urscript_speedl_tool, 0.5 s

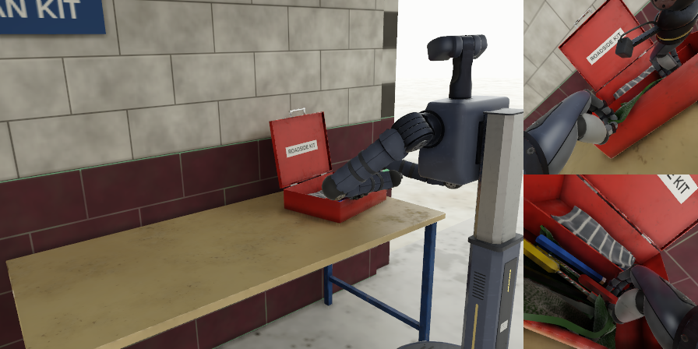R 453 657 2000, -5 100 5, -70 -7 71, 16, tips 15 36 123, 21 67 126, 4 66 126, -12 59 122, -27 61 109. L 395 591 1786, -31 88 37, 57 48 -67, 0, tips 16 -45 122, 20 -58 125, 4 -56 124, -13 -53 122, -28 -54 109. Base. Camera 697, -1 25 97, 100 4 0

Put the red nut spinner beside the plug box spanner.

speedl(in_tool([-0.018, 0.005, -0.047, 0.00, 0.00, 0.00]), a=5) # right
rq_move(251) # right
set_thumb([0.000, 0.002, -0.001]) # right
set_index([0.000, -0.002, 0.000]) # right
set_middle([0.001, -0.002, 0.000]) # right
set_ring([0.000, -0.002, 0.000]) # right
set_little([0.000, -0.002, 0.000]) # right
speedl(in_tool([0.000, 0.000, 0.000, 0.00, 0.00, 0.00]), a=5) # left
rq_move(255) # left
set_thumb([0.000, 0.000, 0.000]) # left
set_index([0.000, 0.000, 0.000]) # left
set_middle([0.000, 0.000, 0.000]) # left
set_ring([0.000, 0.000, 0.000]) # left
set_little([0.000, 0.000, 0.000]) # left
set_base([0.000, 0.000, 0.000])
